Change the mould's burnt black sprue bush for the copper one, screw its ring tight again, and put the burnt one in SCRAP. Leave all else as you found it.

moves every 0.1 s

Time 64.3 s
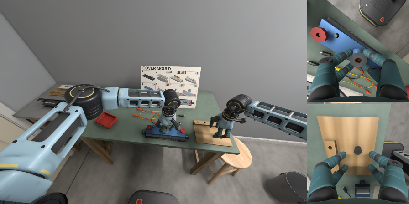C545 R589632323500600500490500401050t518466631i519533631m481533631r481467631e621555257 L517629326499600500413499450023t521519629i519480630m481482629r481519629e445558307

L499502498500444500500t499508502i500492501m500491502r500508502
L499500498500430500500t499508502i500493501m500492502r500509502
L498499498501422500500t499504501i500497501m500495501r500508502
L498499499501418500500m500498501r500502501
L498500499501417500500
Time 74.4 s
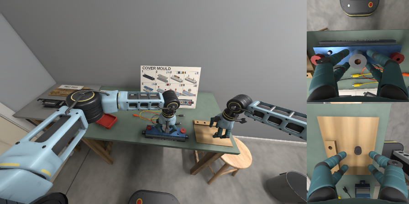C545 R588632323500600500490500401050t518466631i519533631m481533631r481467631e620555256 L517629325500600500401500514038t519527631i519473631m481473632r481527631e444562306

hold
Lt500495501i500506500m500506500r500493500
L499500499500502500500t500489501i500511500r500489500
L499500499500505500500i500507500m500506500r500494500
L499500499500511500500t500494500i500506500m500506500r500494500
L499499499500524500500t500498499i500502499m500503499r500497499
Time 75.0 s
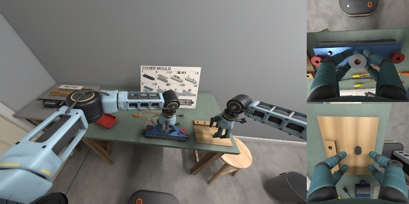C545 R589632323500600500490500401050t518466631i519533631m481533631r481467631e620555256 L517629325500600500401500516023t519519632i519480632m481478632r481521632e444562306

L499500499500539500500t500489496i500517494m500517494r500482494
L499500499500556500500t500480491i500530485m500530486r500469485
L499499499500569499500t500478489i500533482m500534482r500465481
L499499500500577499500t499478488i500534480m500536480r500463478
L499499500500582500500t499480490
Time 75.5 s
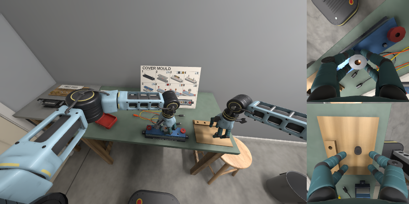C545 R589632323500600500490500401050t518466631i519533631m481533631r481467631e621555256 L517630325500600500437500578012t520513629i519485630m481481631r481519631e443562306

L500498499500583500500t499480490i500533480m500536479r500462478
L500498499500584500500t499480489i500534479m500537478r500462477
L500498499500584500500
L500498498500584500500
L500498498500584500500
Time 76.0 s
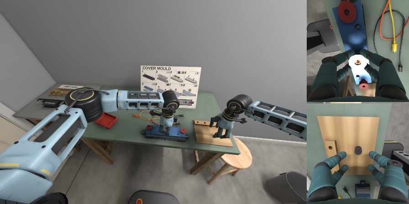C545 R589632323500600500490500401050t518466631i519533631m481533631r481467631e621555256 L517630325500600500541500591010t520512628i519485630m481481631r481519631e444561306

L500498498500584500500
L500498497500584500500
L499499497500584500500
L499499497500584500500
L499499497500584500500
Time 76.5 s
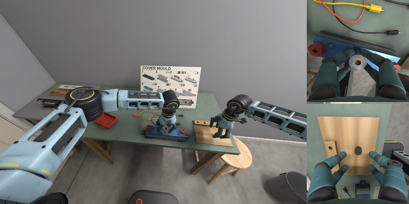C545 R588632322500600500490500401050t518466631i519533631m481533631r481467631e620555256 L517630325500600499600500504010t520512628i519485630m481481631r481519631e444560306

L499499497500584500500
L498499497500584500500
L498499497500584499500
L497499497500584499500
L497499497500584499500
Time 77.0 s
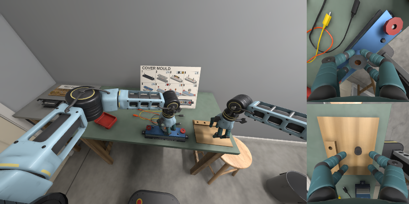C545 R588632323500600500490500401050t518466631i519533631m481533631r481467631e620555256 L517630325500600500547500412010t520512628i519485630m481481631r481519631e444560306

L497499498500584500500
L497499498500584500500
L497499499500584500500
L497499499500584500500
L497499499499579500500
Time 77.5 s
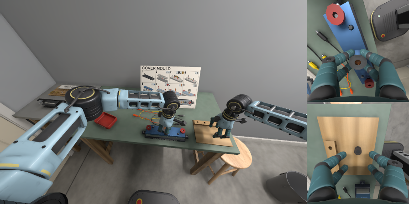C545 R588632323500600500490500401050t518466631i519533631m481533631r481467631e620555256 L517630325500600500442500419010t520512628i519485630m481481631r481519631e444559306

L497499500499559500500
hold
hold
L498499500500505500500
hold
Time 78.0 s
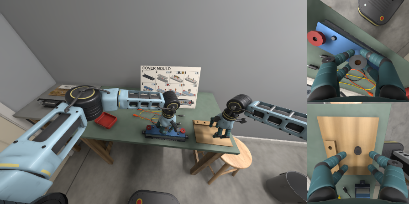C545 R588632323500600500490500401050t518466631i519533631m481533631r481467631e620555256 L517630325500600500409499458010t520512628i519485630m481481631r481519631e444559307

hold
L498500500t499482491i500533480m500536479
L498501500500498500500t499489494i500524487m500528486r500471485
L497501500500495500500t499503500i500504497m500508496r500491496
L497501500500489500500t499514503i500490501m500494500r500506500
L497501500500475500500t499515503i500487501m500492500r500508500
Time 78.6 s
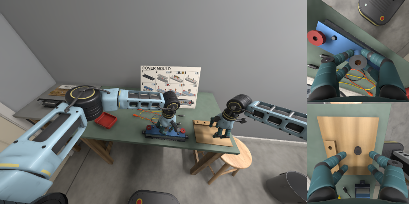C545 R588632323500600500490500401050t518466631i519533631m481533631r481467631e620555257 L517630325500600500411500455016t520516629i519483630m481480630r481520631e444559307

L497501500500460500500t499515502i500486501m500491500r500509500
L498500500500443500500t499507501i500489501m500494501r500506500e501499500
L499499499500430500500t499501500i500497501m500498501r500502500
L500499499500422500500i500501500
L499500499500419500500m500501500r500499500
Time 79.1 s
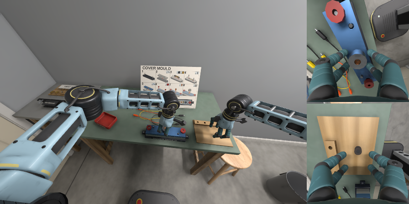C545 R589631323500600500490500401050t518466631i519533631m481533631r481467631e620555256 L517630325499600500462499407041t519528631i519471631m481472631r481528631e444559307

L499500499500417500500
L498500499501417500500
L499499499501416500500
L499499499501416500500
L499499499501416500500
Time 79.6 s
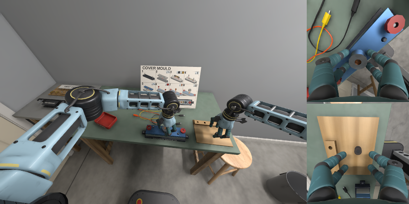C545 R588631323500600500490500401050t518466631i519533631m481533631r481467631e620555256 L517630325500600500566500425039t519528631i519472631m481473631r481527631e444560306

L499499499500416500500
L499499499500416500500
L499499499500416500500
L499500499500417500500
L499500499500417500500
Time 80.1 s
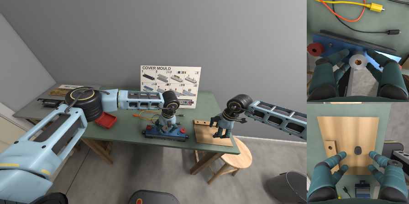C545 R588631323500600500490500401050t518466631i519533631m481533631r481467631e620555256 L517630325500600500597500526039t519528631i519472631m481473631r481527631e444561306

L499500499500417500500
L499499499500416501500
L499499499500416501500
L499499499501416501500
L499500499501416500500e501500500
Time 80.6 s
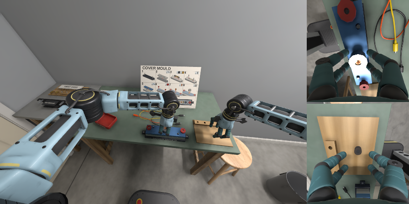C545 R589631323500600500490500401050t518466631i519533631m481533631r481467631e620555256 L517630325500600499520501598039t519528631i519472631m481473631r481527631e444562306

L499500499501416500500
L499500499500416500500
L499499499500416500500
L499499499500416500500
L499499499500420500500
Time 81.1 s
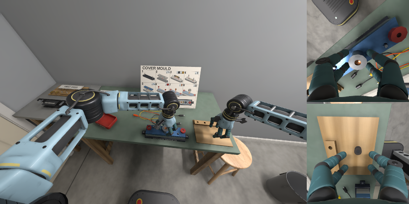C545 R589632323500600500490500401050t518466631i519533631m481533631r481467631e620555256 L517630325499600500421500561039t519528631i519472631m481473631r481527631e444562306

L499500499500441500500
L499500499500465500500
hold
hold
hold
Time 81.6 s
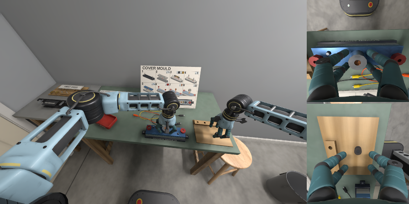C545 R588632323500600500490500401050t518466631i519533631m481533631r481467631e620555256 L517631325499600500401499514039t519528631i519472631m481473631r481527631e444563306

hold
Lt500494500i500505500m500506500r500494500
L499499499500502500500t500497499i500503499m500504499r500496499
L499499499500505500500t500489497i500516496m500517495r500484495
L499499500500511500500t500495500i500504500m500505500r500495500
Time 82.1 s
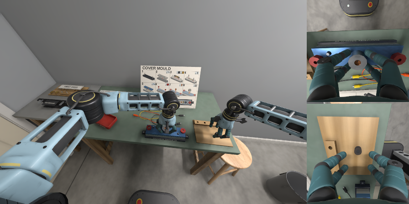C545 R588632323500600500490500401050t518466631i519533631m481533631r481467631e620555256 L517630325499600499401499516025t519520630i519480629m481480630r481520629e444563306

L499499500500524499500i500503501m500500501
L498499499500539499500t500501501i500501501m500502500r500499501
L498500499500553499500t500491497i500518494m500517494r500483494
L499500499500564500500t500481491i500531484m500532484r500470484
L499500499500570500500t500480490i500532482m500533482r500468482
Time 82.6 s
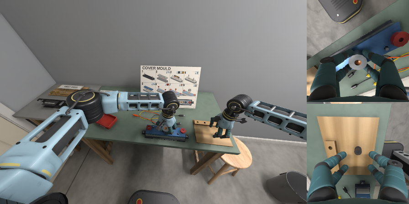C545 R588632323500600500490500401050t518466631i519533631m481533631r481467631e620555256 L517631325500600499427500568018t519517629i519483630m481483630r481517630e443563306

L498499499500573500500t500480490i500533481m500534480r500466481
L498499499500573500500r500467481
L498499499500574500500
L498499499500574500500t499482491
L498499499500573500500
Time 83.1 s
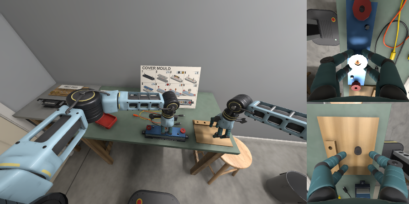C545 R588632323500600500490500401050t518466631i519533631m481533631r481467631e620555256 L517631325500600499506501600016t520516629i519483630m481483630r481517630e444562306

L498499499500564500500
L498498499500555500500
L498498499500547500500
L498498499500544500500
L498498499500542499500
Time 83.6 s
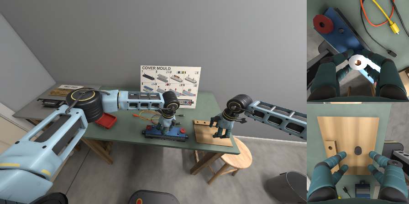C545 R588632323500600500490500401050t518466631i519533631m481533631r481467631e620555256 L517631325499600499576501565016t520516629i519483629m481483630r481517630e444561306

L498498499500542499500
L498499499500541499500
L498499499501541500500
L498499499501541500500
L498499499500541500500
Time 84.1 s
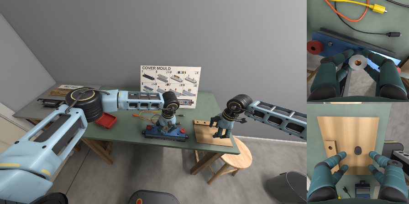C545 R588632323500600500490500401050t518466631i519533631m481533631r481467631e620555256 L517631325500600500599500515016t520516629i519483629m481483630r481517630e444561306

L498499499500542500500
L498499499500542500500t498482492i501532481m501532481r501466480
L498499499500541500500
L498499499500541500500
L498499499500541500500
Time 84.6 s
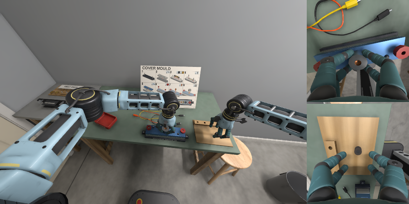C545 R588632323500600500490500401050t518466631i519533631m481533631r481467631e620555256 L517631325499600500592500461016t519516629i519484629m481483630r481517630e444561306

L498499499500541500500
L498499499500541500500
L498499499500541500500
L498499499500541500500
L499499499500500500500
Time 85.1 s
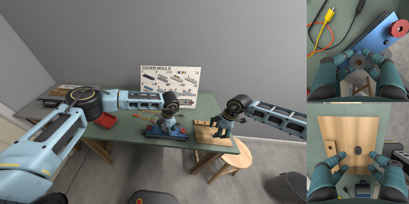C545 R588632323500600500490500401050t518466631i519533631m481533631r481467631e620555256 L517631325499600500561500421016t522515629i519483630m481487629r481517630e444560306

Lt497482491m500529482r500467481
hold
hold
hold
L499499499500501500500
